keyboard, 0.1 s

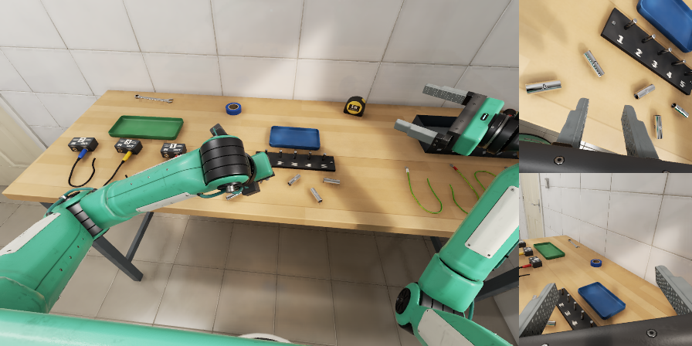R 325 275 429, -70 7 71, 67 -26 69, 110. L -7 449 380, 24 82 52, 92 -36 15, 38. Camera 540, 0 75 67, 100 0 0

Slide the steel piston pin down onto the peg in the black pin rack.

L> a12 f1 s1 k3 q6 l5
